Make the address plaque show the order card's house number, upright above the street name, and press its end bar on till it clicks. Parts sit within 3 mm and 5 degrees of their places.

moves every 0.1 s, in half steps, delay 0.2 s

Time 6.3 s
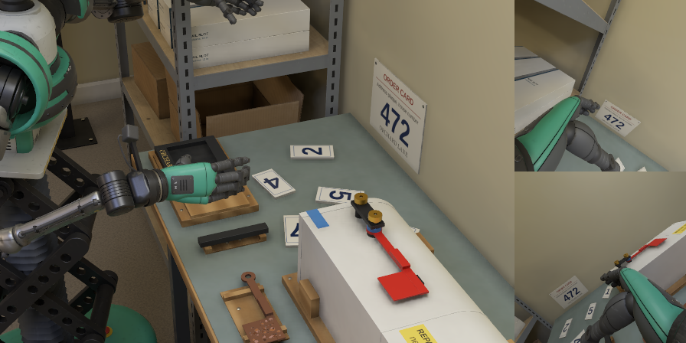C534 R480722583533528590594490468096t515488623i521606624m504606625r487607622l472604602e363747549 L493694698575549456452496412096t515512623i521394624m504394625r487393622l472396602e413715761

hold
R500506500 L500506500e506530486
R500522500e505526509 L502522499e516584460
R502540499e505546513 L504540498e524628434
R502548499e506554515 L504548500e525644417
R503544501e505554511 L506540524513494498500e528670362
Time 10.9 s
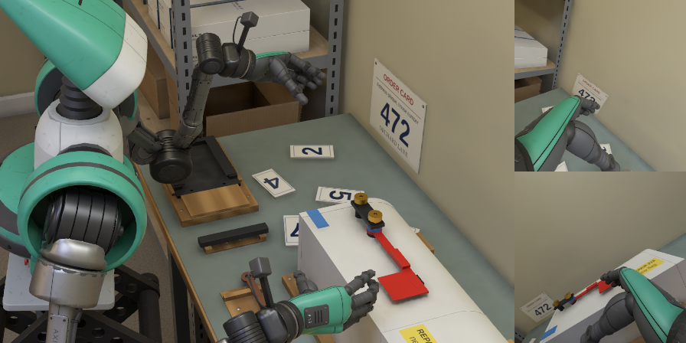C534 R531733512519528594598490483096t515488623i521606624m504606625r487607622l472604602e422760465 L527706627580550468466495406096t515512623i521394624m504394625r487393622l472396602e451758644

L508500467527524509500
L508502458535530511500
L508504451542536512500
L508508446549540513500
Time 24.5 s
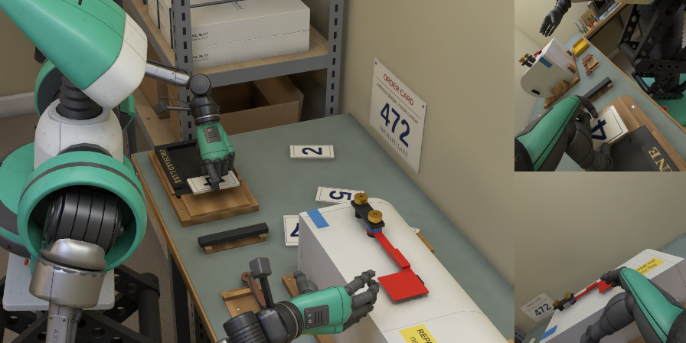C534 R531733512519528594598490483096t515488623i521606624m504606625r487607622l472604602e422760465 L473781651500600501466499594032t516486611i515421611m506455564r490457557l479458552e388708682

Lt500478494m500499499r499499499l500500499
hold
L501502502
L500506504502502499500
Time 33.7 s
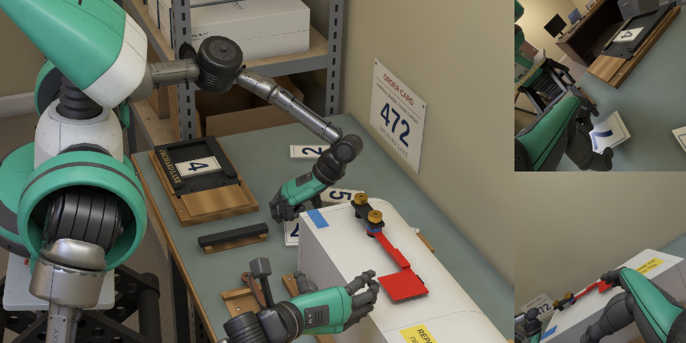C534 R531733512519528594598490483096t515488623i521606624m504606625r487607622l472604602e422760465 L522788628501600501600499503041t515492617i515415618m506457574r490460566l478461559e478707654

L501506506
L499508503
L500510500
L500510500
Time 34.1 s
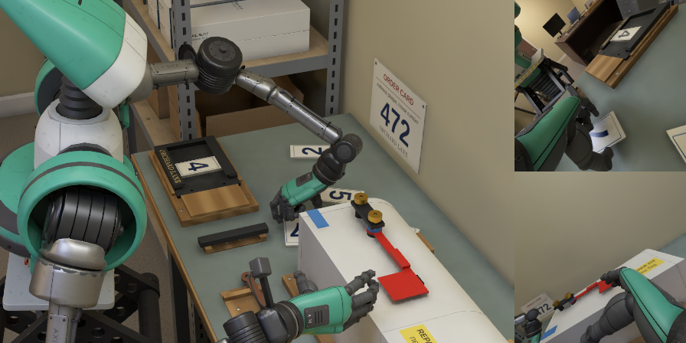C534 R531733512519528594598490483096t515488623i521606624m504606625r487607622l472604602e422760465 L523790629502600500600498503041t515492617i515415618m506457574r490460566l478461559e478708654

L500510500
L500510500
L500510500
L500510500
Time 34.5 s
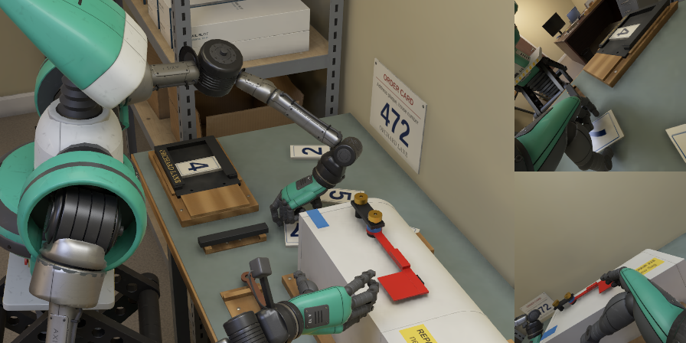C534 R531733512519528594598490483096t515488623i521606624m504606625r487607622l472604602e422760465 L523792629502600500600498503041t515492617i515415618m506457574r490460566l478461559e478709654

L500500500
hold
hold
hold
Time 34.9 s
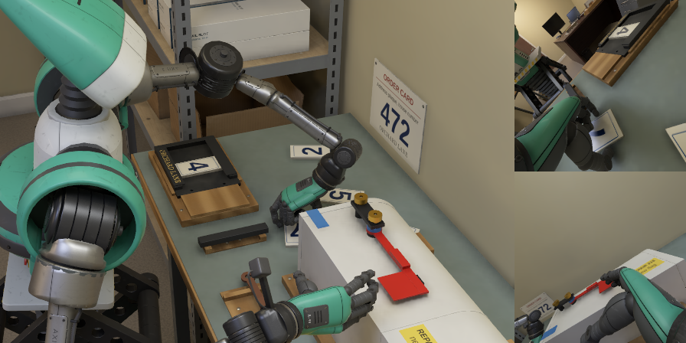C534 R531733512519528594598490484096t515488623i521606624m504606625r487607622l472604602e422760465 L523793629502600500600498503041t515492617i515415618m506457574r490460566l478461559e478710653

hold
hold
L500502500
L500504500
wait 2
L500506500t500495493i500505493
L500508500
Lt500496493i500505493
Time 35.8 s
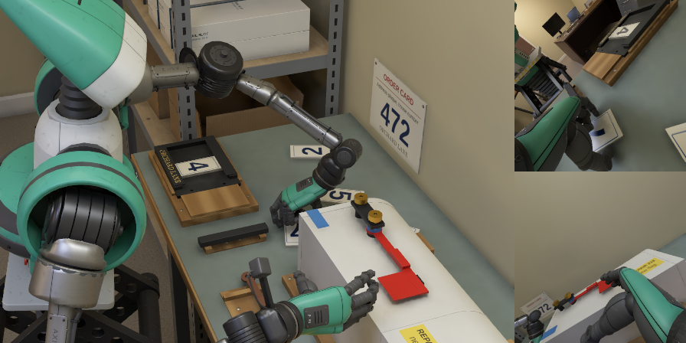C534 R531733512519528594598490483096t515488623i521606624m504606625r487607622l472604602e422760465 L523793629502600500600498503039t515491616i515416617m506457574r490460566l478461559e478710653

L500502500t500499499i500500501
Lt501497502i501504501m500500499r500500499l501499499
Lm500500498r500500498l501499498
Lt501496500i501506498
L498500501t500496499m500500498r500499498
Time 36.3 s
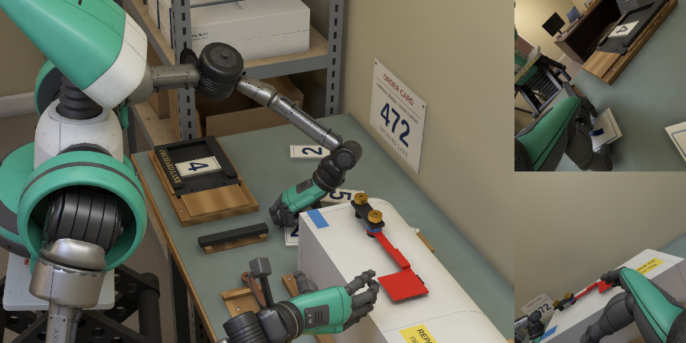C534 R531733512519528594598490483096t515488623i521606624m504606625r487607622l472604602e422760465 L523794629502600500600498503034t515487611i515419612m506457574r490460566l478461559e478711653

Ll500500499
L498498501i500503499m500500498
L500496500t500496499
hold
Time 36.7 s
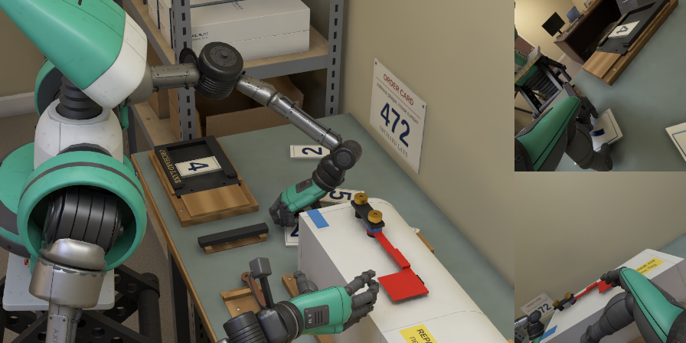C534 R531733512519528594598490483096t515488623i521606624m504606625r487607622l472604602e422760465 L523794629502600500600498503032t515486611i516421611m506457572r490459563l479460557e478710653

L500496500
L500496500t500495499i500504499r500500499
Lt500494499i500505499l500500499
Li501506499m500499499r500500498
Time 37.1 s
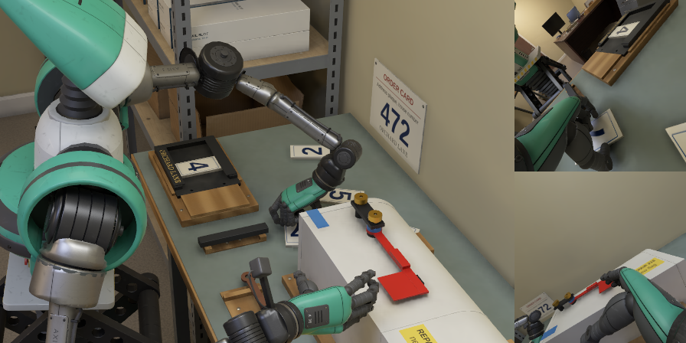C534 R531733512519528594598490483096t515488623i521606624m504606625r487607622l472604602e422760465 L523793629502600500600498503032t515486611i515421611m506457570r490459563l479460557e478710653

Lt501493499i501507498
Lt500492499m500500498l501500499
L500496500t501491499i501508498
L498488501i501509498m500500499r500499499
L496476502500498500500t500489498i501510498m500500499l500499499
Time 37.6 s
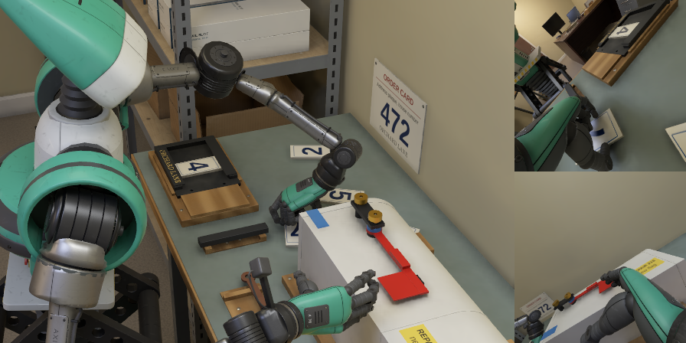C534 R531733512519528594598490483096t515488623i521606624m504606625r487607622l472604602e422760465 L523793629502600500600498503032t515486611i515421611m506456569r490459561l479460556e478710653

L488454506500492496500
L479434511500484491500t500488497i502511497m500500499r500500499
L472418524501474479500e439444578
L474416536501464468500t501487497i502513496m500499499r500500499l500500499e417442588
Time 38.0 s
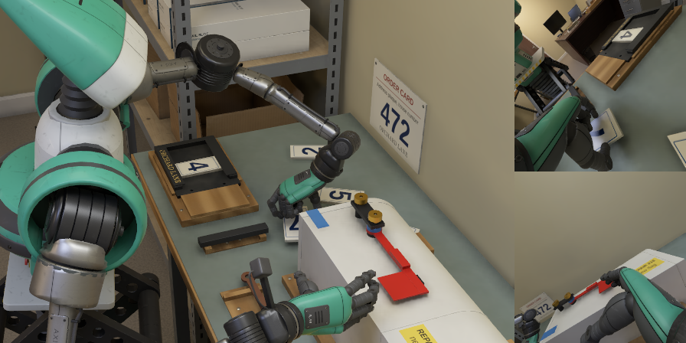C534 R531733512519528594598490484096t515488623i521606624m504606625r487607622l472604602e422760465 L521786630504600501600496506032t515486611i515421611m506456568r490458560l479459555e476707656

L491436556500450457500e401458587
L510460571499440451500t501485497i502514496m500500499r500499499
L521480579498436452500
L523484576492438454500t501484496i502516495m500500499r500499499l500500499
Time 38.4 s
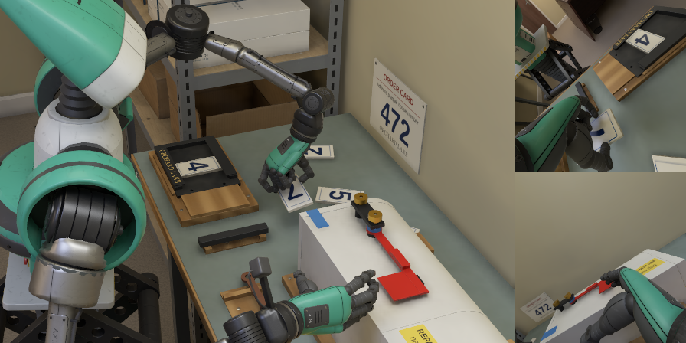C534 R531733512519528594598490484096t515488623i521606624m504606625r487607622l472604602e421760465 L519772641532595508586468539032t516485611i516421611m506456567r490458559l478459554e455697677

L510488567486440464500
L492492554483442475500t501482496i502517495m500500499r500500498
L464496534478442484500i503518494m500500499l501499499
L441498517473444491500t501481495i503519494m500500498
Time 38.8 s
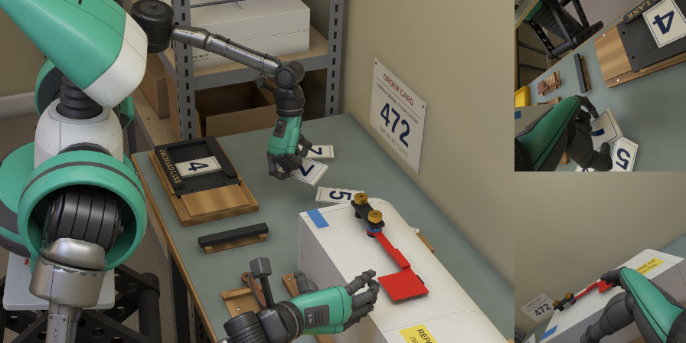C534 R531733512519528594598490484096t515488623i521606624m504606625r487607622l472604602e421760465 L522769654549586518556454569032t516485611i516421611m506456566r490457558l478459553e441698684

L417500500470444499500
L401502486468446507500t501479495i502520493l500500499
L393506476467448519500
L392512474466448531500t501478494m500499499r499499499e410512488
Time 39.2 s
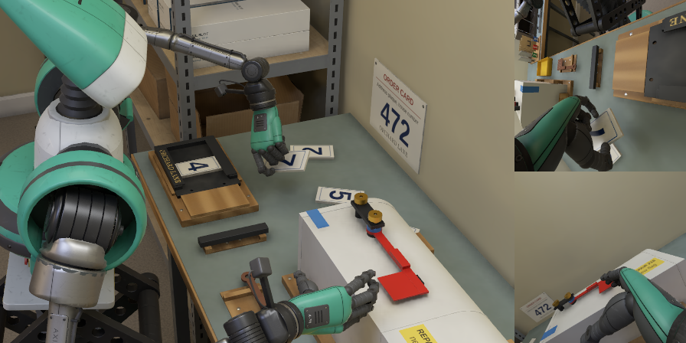C534 R531733512519528594598490484096t515488623i521606624m504606625r487607622l472604602e422760465 L509769657545587521521468592032t516485611i516421611m506456564r490458557l479459552e420701688

L395518475468448539500e420514485
L400524480469450541500
L413534493475456535500
L428546505482464530500
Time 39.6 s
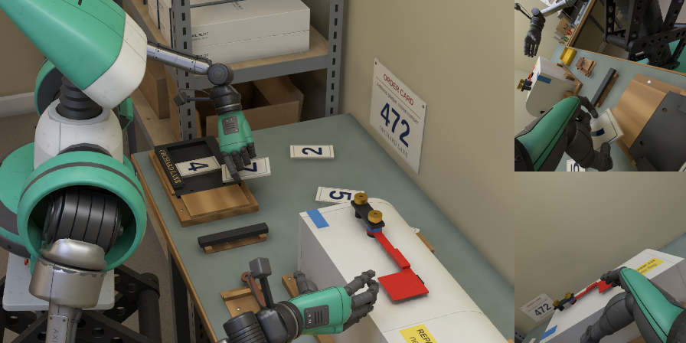C534 R531733512519528594598490484096t515488623i521606624m504606625r487607622l472604602e422760465 L486772651519598511489491599032t516485611i515421611m506455563r490457556l478459551e400703686

L452542511489476519500
L471532510494486510500
L488516506
L495506503501498502500
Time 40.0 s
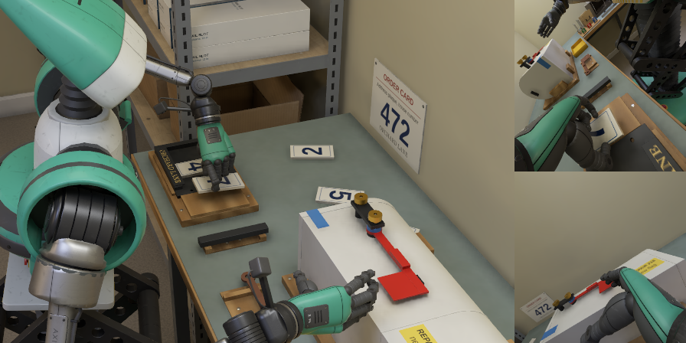C534 R531733512519528594598490484096t515488623i521606624m504606625r487607622l472604602e422760465 L472782652500600501467499594032t516485611i515421611m506455563r490457556l478459551e390704683

hold
hold
hold
L501502502499500498500
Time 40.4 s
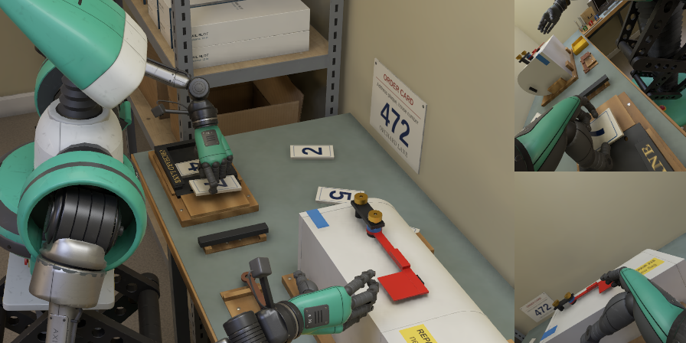C534 R531733512519528594598490483096t515488623i521606624m504606625r487607622l472604602e422760465 L471783652499600501466499594032t516485611i515421611m506455563r490457556l478459551e390704682

L501506502
L502508504500502496500
L502510504
L500510504
L499510503501502497500
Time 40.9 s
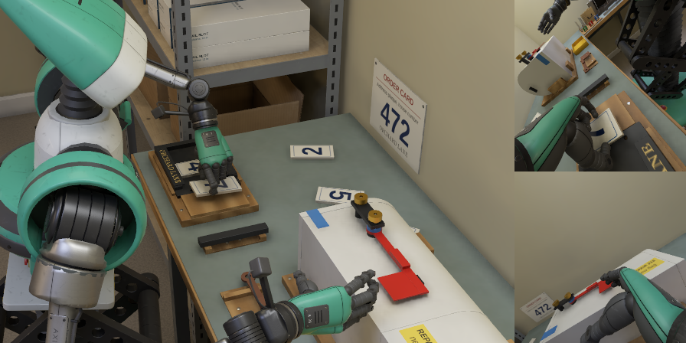C534 R531733512519528594598490483096t515488623i521606624m504606625r487607622l472604602e422760465 L472784653500600501466499594032t516485611i515421611m506455563r490457556l478459551e390704683

L499508503
L499508503
L500510500
L500510500
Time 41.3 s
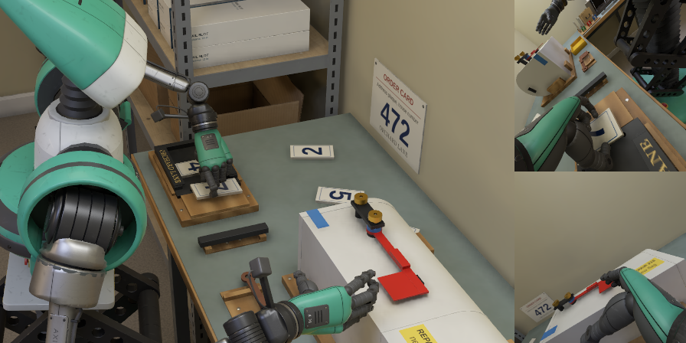C534 R531733512519528594598490483096t515488623i521606624m504606625r487607622l472604602e422760465 L472786653502600501467500594032t516485611i515421611m506455563r490457556l478459551e391704683

L500498500
hold
hold
hold
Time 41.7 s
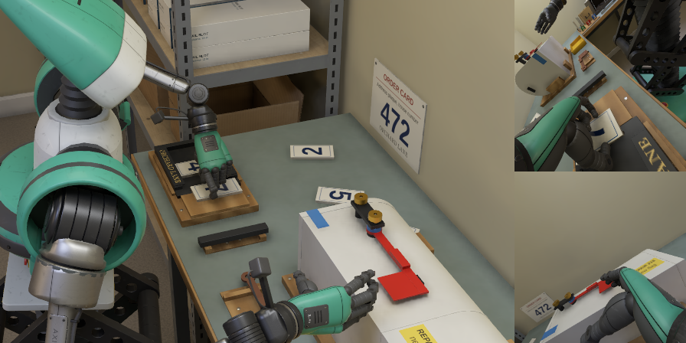C534 R531733512519528594598490483096t515488623i521606624m504606625r487607622l472604602e422760465 L472787653502600501467499594032t516485611i515421611m506455563r490457556l478459551e391704683

hold
hold
L500500500
L497500508t500479494i504521493r500500499
L493500517
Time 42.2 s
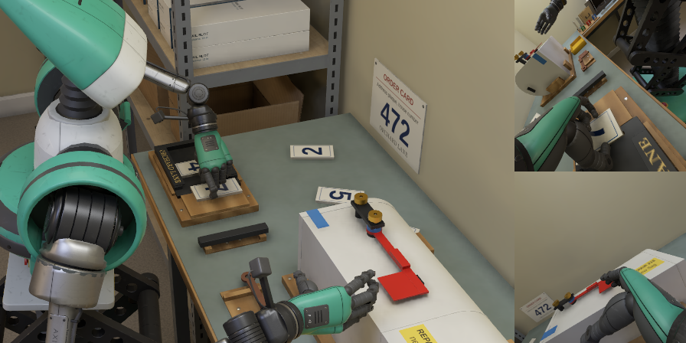C534 R531733512519528594598490483096t515488623i521606624m504606625r487607622l472604602e422760465 L472787653502600501467500594032t516485611i515421611m506455563r490457556l478459551e391704683

L490500525
L490500525
L494500519
L498500510500498500500
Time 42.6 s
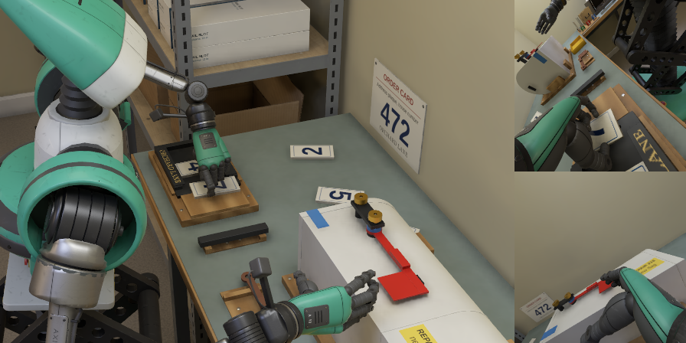C534 R531733512519528594598490483096t515488623i521606624m504606625r487607622l472604602e422760465 L471787657502600501467500595032t513485611i517421612m506455563r490457556l478459551e390704682

hold
Lt507480495i501522492
hold
L504500500
L505500493
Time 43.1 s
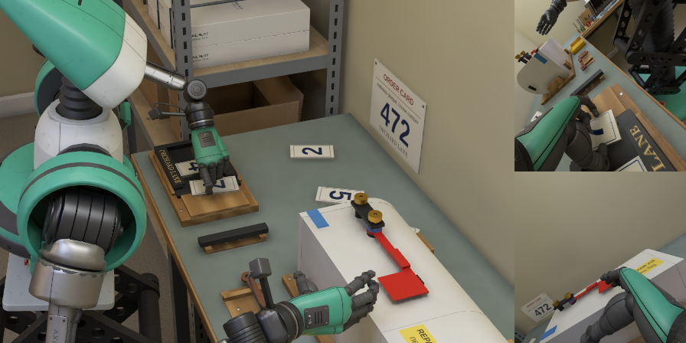C534 R531733512519528594598490483096t515488623i521606624m504606625r487607622l472604602e422760465 L470787658502600500468500595031t511484611i518420612m506455563r490457556l478459551e389704682

L507500487
L506500486
L503500489
hold
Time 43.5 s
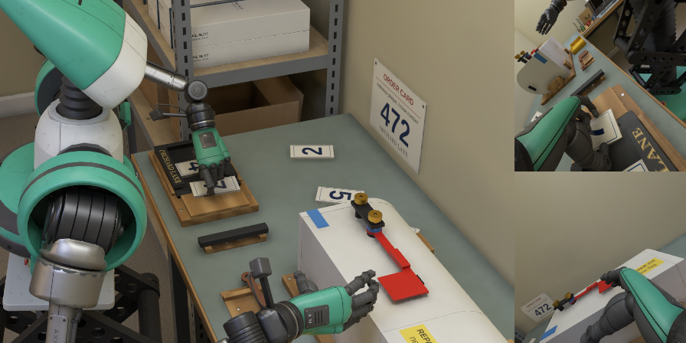C534 R531733512519528594598490484096t515488623i521606624m504606625r487607622l472604602e422760465 L471787656502600501467500594032t514485611i517420612m506455563r490457556l478459551e390703682

hold
hold
L495500494
L490500489
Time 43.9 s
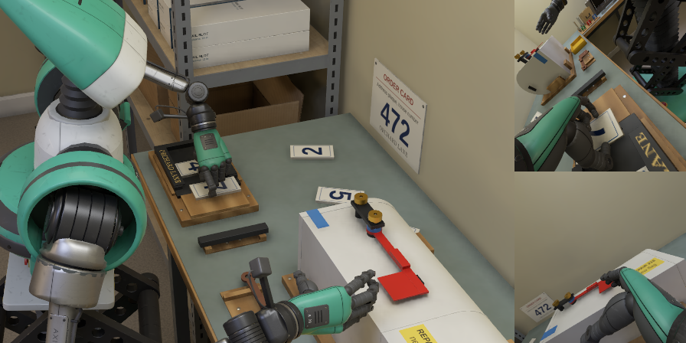C534 R531733512519528594598490483096t515488623i521606624m504606625r487607622l472604602e422760465 L471787655502600501467500594032t516485611i516421612m506455563r490457556l478459551e390703683

L488500486500498500500
L487500489
L489500501
L489500514
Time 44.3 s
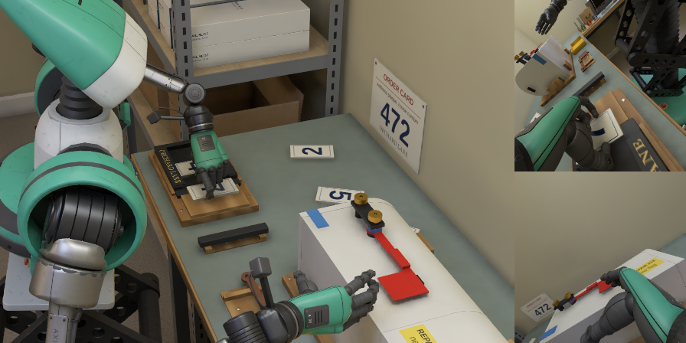C534 R531733512519528594598490483096t515488623i521606624m504606625r487607622l472604602e422760465 L469787653502600501466500594032t516485611i516421612m506455563r490457556l478459551e388703682

L490500525
L490500525
L493500517
hold
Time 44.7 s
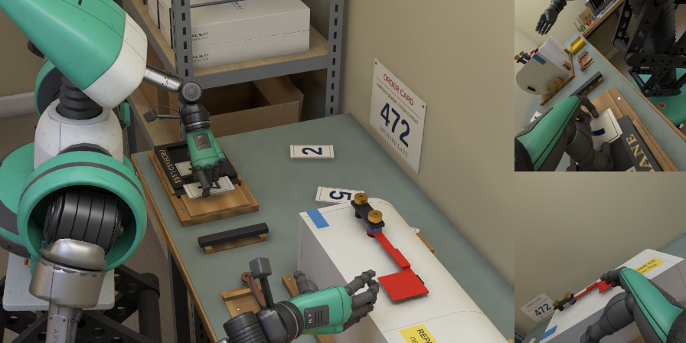C534 R531733512519528594598490483096t515488623i521606624m504606625r487607622l472604602e422760465 L467787656502600501466500594032t516485611i516421612m506455563r490457556l478459551e387703681

hold
L500500500
Lt502484496i502516495
Lt500494499i500506499
Lt500501501i500500501
Lt500502503i500499503
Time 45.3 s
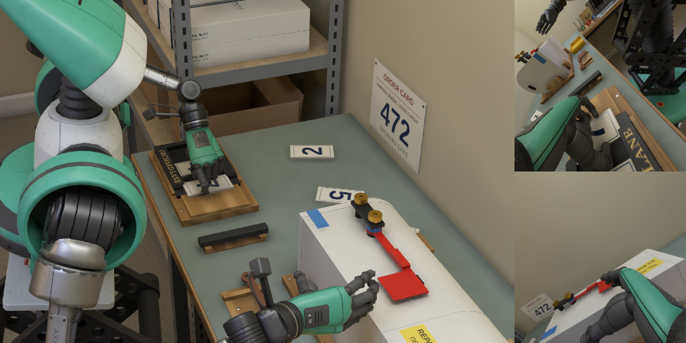C534 R531733512519528594598490483096t515488623i521606624m504606625r487607622l472604602e422760465 L467787657502600501466500594032t516485611i516421612m506455563r490457556l478459551e386703681

Li500497504
Lt499503505i500497505
Li500498504
hold
Lt499500502
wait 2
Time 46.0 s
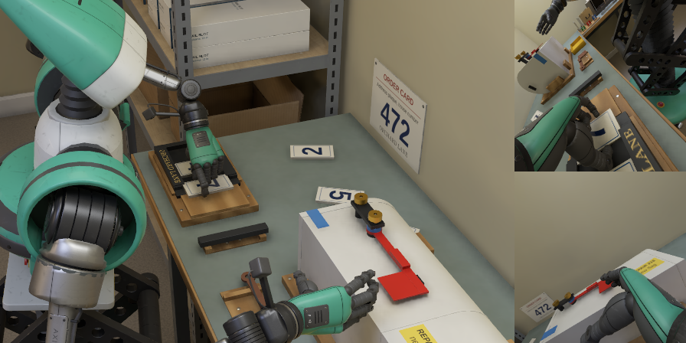C534 R531733512519528594598490483096t515488623i521606624m504606625r487607622l472604602e422760465 L467787657502600501466500594037t516489617i516418618m506455563r490457556l478459551e386703681

L501502502503500501500t500501500i500499500
L503500501506500504500t501501500
L507498501512500505500i501499500
L514496502516500505500t501500499
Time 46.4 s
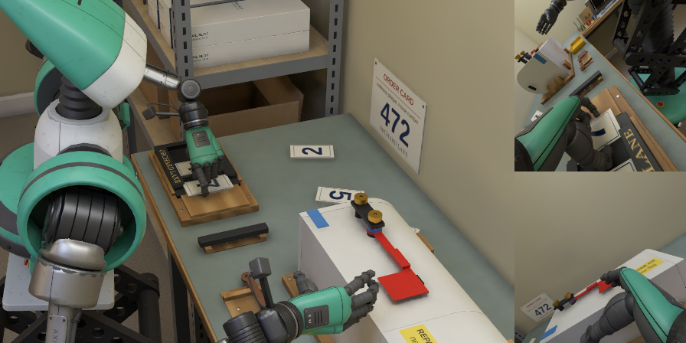C534 R531733512519528594598490483096t515488623i521606624m504606625r487607622l472604602e422760465 L467786657502600502466499594037t515488618i516417618m506455563r490457556l478459551e386703681

L521496502518500504500
L523496506516500505500i499500500
L512496514513500504500
L499498525511500503500
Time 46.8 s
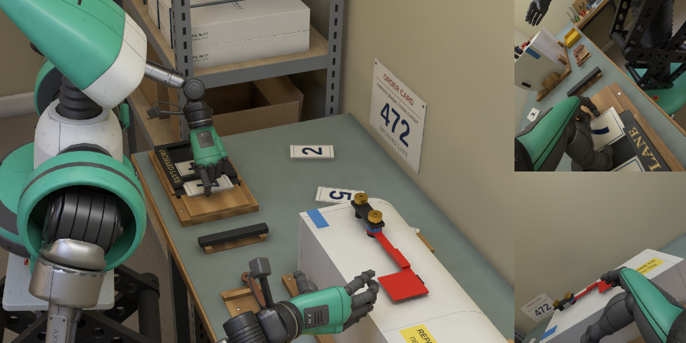C534 R531733512519528594598490483096t515488623i521606624m504606625r487607622l472604602e422760465 L469785658499599511466489593038t516489617i517417618m506455563r490457556l478459551e389702682

L487498540
L479500556i500502500e478504491
L475500565e477506490
L477500566e478502491
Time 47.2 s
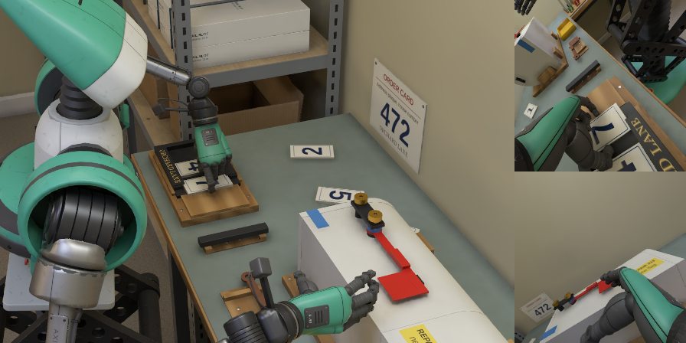C534 R531733512519528594598490483096t515488623i521606624m504606625r487607622l472604602e422760465 L470785663496598518466482592038t516489617i516416618m506455563r490457556l478459551e390702683

L480500557501500502500e486502494
L484500544i500502500
L490502525
hold
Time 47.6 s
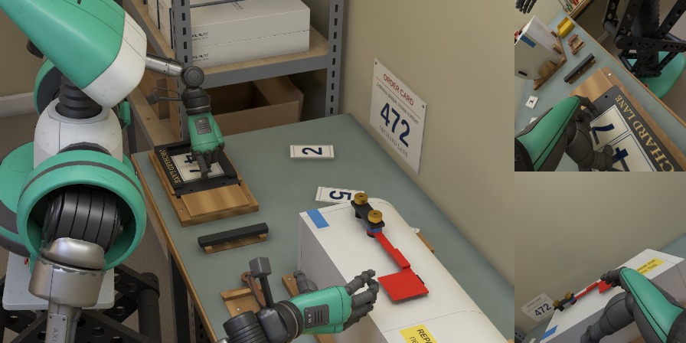C534 R531733512519528594598490483096t515488623i521606624m504606625r487607622l472604602e422760465 L464785677496598518466481592038t516489617i516417618m506455563r490457556l478459551e385703681

hold
hold
L503486501500496500500t500500501i500500501
L509470504500490500500
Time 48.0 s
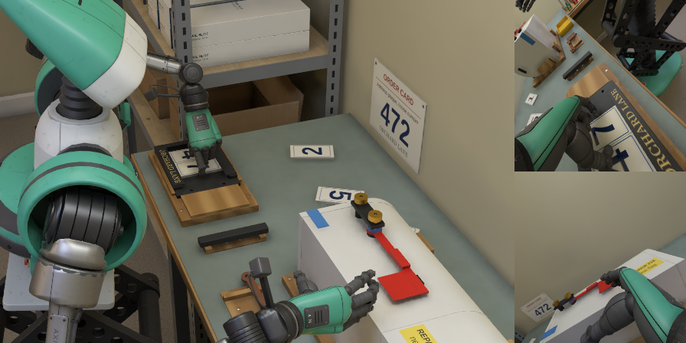C534 R531733512519528594598490483096t515488623i521606624m504606625r487607622l472604602e422760465 L464785679496598518466481592038t516489617i516418618m506455563r490457556l478459551e385702680

L522458507499478498500i500498501m500501502r500501501l500501501
L531460511499466498500t500501500i500498500m500501505r500501502l501502503
L542474517497452499500t499502500i500497500m500500506r500502506l501502505
L551490521497442499500m500500506r500501504
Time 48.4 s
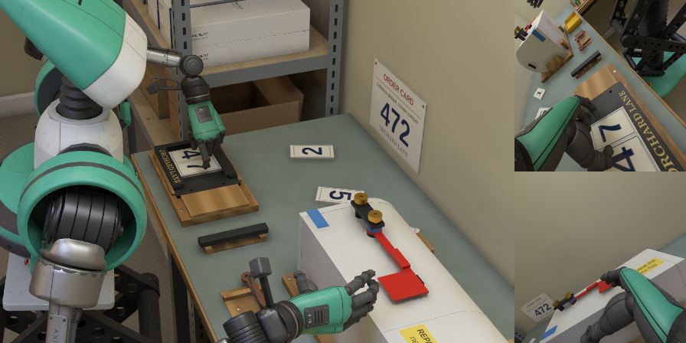C534 R531733512519528594598490483096t515488623i521606624m504606625r487607622l472604602e422760465 L467778680494598517454482587038t516489618i516417619m506456565r490458557l478460552e384702680

L557500523496438497500t499502500i499499500m500500506
L557502523498438496500m500501505r500502503l500500502
L557502523500436496500r500502503e520502508
L557500523500436496500r500501503l500500502e520504508
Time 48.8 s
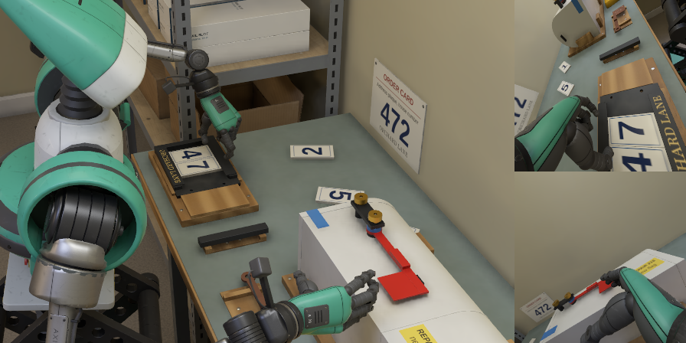C534 R531733512519528594598490483096t515488623i521606624m504606625r487607622l472604602e422760465 L478777684489599510422485561041t515491618i515415618m506456573r490459562l479461556e388702682

L557500523500436496500r500500502
L554500522500436496500l501500502
L554502522500436496500r500499501
L556502521502436495500r500499501
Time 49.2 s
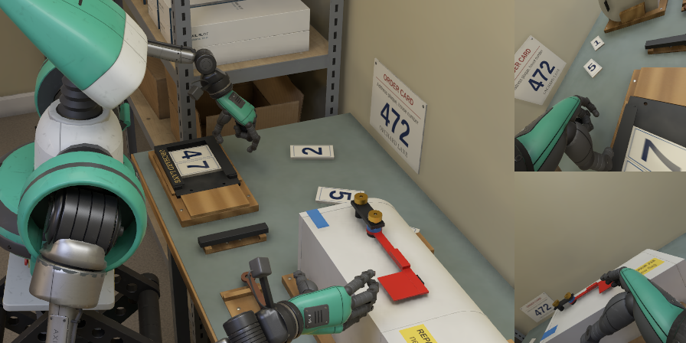C534 R531733512519528594598490483096t515488623i521606624m504606625r487607622l472604602e422760464 L488777688487599505404487526041t515492618i515415618m506456574r490461565l478461558e391702683

L556502521502436495500
L556502521502438495500
L554502522502436495500
L554502522503436496500
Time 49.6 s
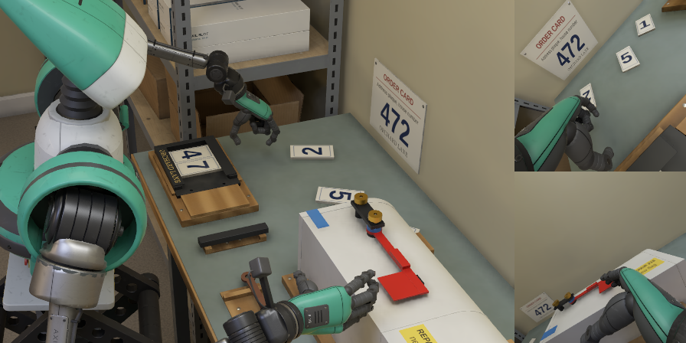C534 R531733512519528594598490483096t515488623i521606624m504606625r487607622l472604602e422760465 L500777693490599499403490476041t515492618i515415618m506456574r490460566l479461559e401702686

L554502522504436495500
L554502522504436495500
L554502522504436495500
L556502521503436496500e584504497
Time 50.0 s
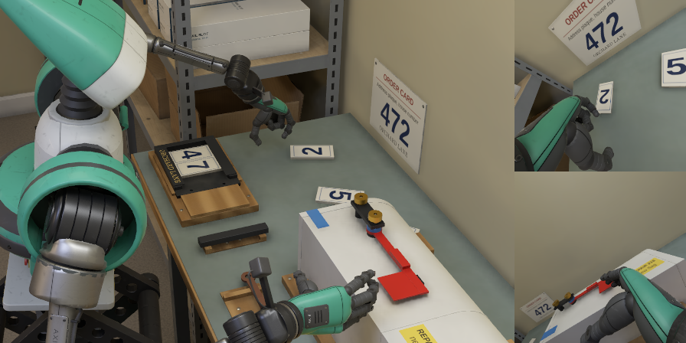C534 R531733512519528594598490483096t515488623i521606624m504606625r487607622l472604602e422760465 L510778697494600496420493441041t515492618i515415618m506456574r490460566l479461559e410702687

L556502521505436497500e592500491
L556500521505436497500
L556510521506438499500
L556520521504440500500
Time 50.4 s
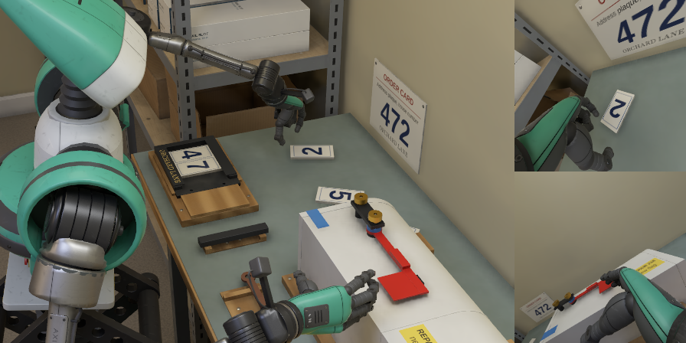C534 R531733512519528594598490483096t515488623i521606624m504606625r487607622l472604602e422760465 L522778702498600497454496412041t515492618i515415618m506456574r490460566l479461559e427703687

L550534519504452498500
L542544517504464498500
L531540511502476499500
L522528507502484499500
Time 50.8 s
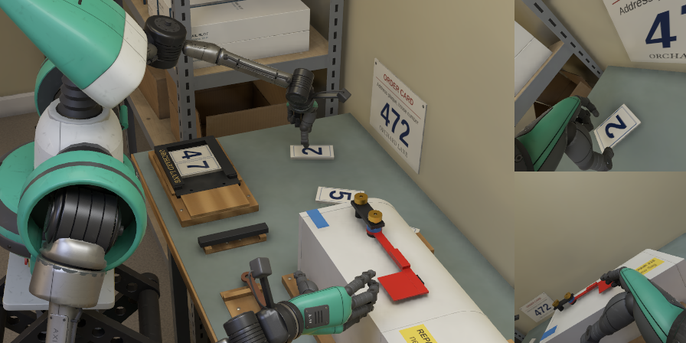C534 R531733512519528594598490483096t515488623i521606624m504606625r487607622l472604602e421760465 L533783706500600498490498401041t515492618i515415618m506456574r490460566l479461559e446706681

L509514504502492499500
hold
hold
L500500500
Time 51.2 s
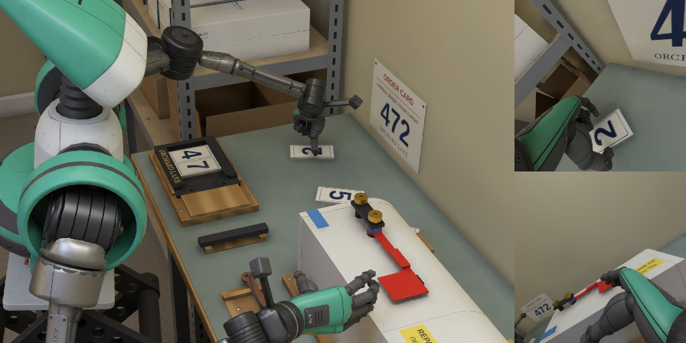C534 R531733512519528594598490483096t515488623i521606624m504606625r487607622l472604602e422760465 L536788707500600499500499400041t515492618i515415618m506456574r490460566l479461559e456711676

hold
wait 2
L502502499
L504506498
L504510498
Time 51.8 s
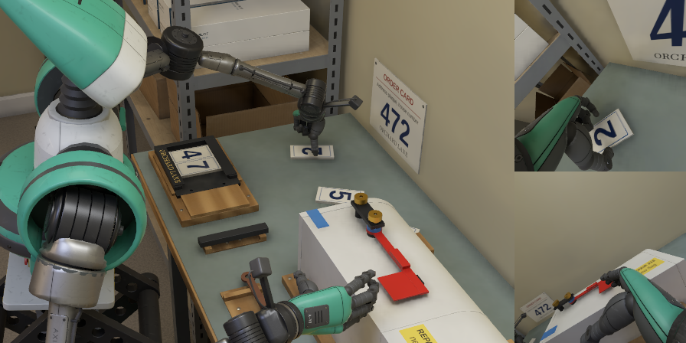C534 R531733512519528594598490483096t515488623i521606624m504606625r487607622l472604602e422760465 L537788707500600499500499400041t515492618i515415618m506456574r490460566l479461559e456711675

L502510499
L500512500
L500512500
L500512500
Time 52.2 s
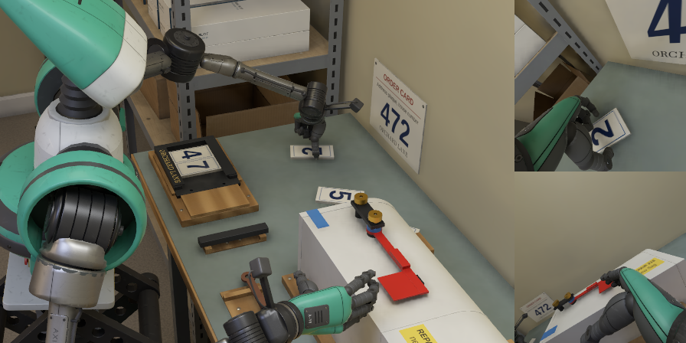C534 R531733512519528594598490483096t515488623i521606624m504606625r487607622l472604602e422760465 L537791707500600499500499400041t515492618i515415618m506456574r490460566l479461559e457712675

L500510500
L500510500
L500500500
Li501499500
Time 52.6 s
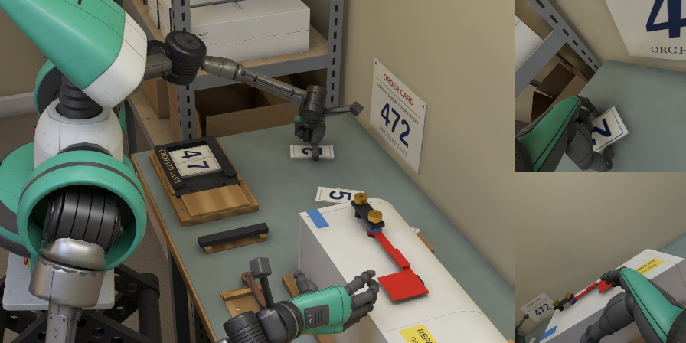C534 R531733512519528594598490483096t515488623i521606624m504606625r487607622l472604602e421760465 L537792707500600499500499400041t515492618i515415618m506456574r490460566l479461559e457713674

hold
hold
hold
hold
L498502501t500498497i500502497
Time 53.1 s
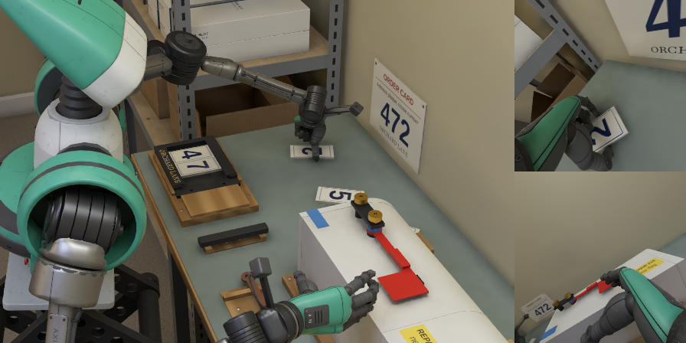C534 R531733512519528594598490483096t515488623i521606624m504606625r487607622l472604602e421760465 L537792707500600499500499400041t515492618i515415618m506456574r490460566l479461559e457713674

L498504501t500495492i500505492
L500506500
L499504498t501496493i501504493
L499502498t501496495i501504496
Lt500500501i500501500
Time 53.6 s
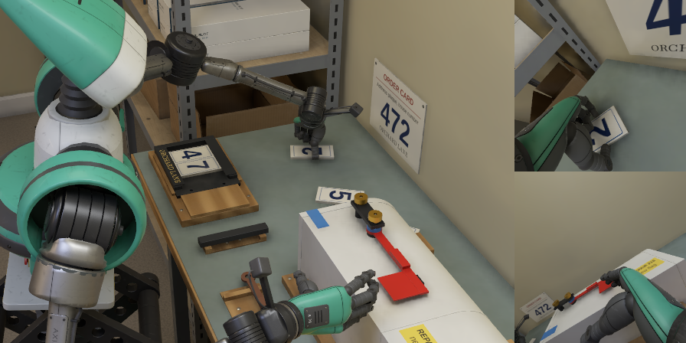C534 R531733512519528594598490483096t515488623i521606624m504606625r487607622l472604602e421760465 L537793707500600499500499400034t515487610i516420611m506456574r490460566l479461559e457713674

L500498500t500496502i500505501m500500499r500500499l500500499
L500496500t499496502i500507500m500500498r500500498l500500498
L500494500t500493498i501508497m500500497r500500497
L500494500t500492497i501508496m500500497l500500498
